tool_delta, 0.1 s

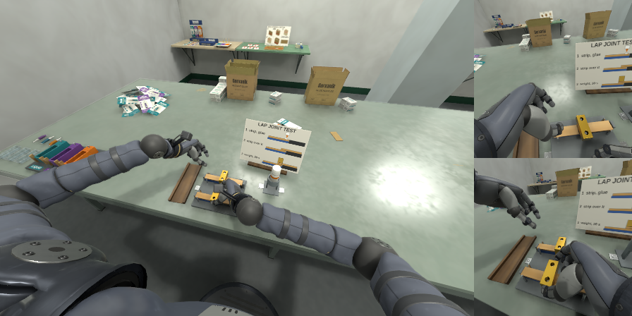R -80 539 336, -66 73 16, 24 0 97, 35, tips 14 12 124, 14 79 125, 6 45 63, -10 42 56, -22 42 51. L -131 468 460, 51 86 0, -4 2 -100, 23, tips 15 -20 124, 15 -73 125, 7 -43 74, -10 -40 66, -22 -39 60. Base. Head 17 45. Camera 610, 0 71 70, 100 0 0

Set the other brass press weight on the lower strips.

R497500503500500500485t503527495i504474494m500500500r500500500l501499500 L500500500500500500501t500500500i500500500m500500500r500500500l500500500 B500500500 E500500
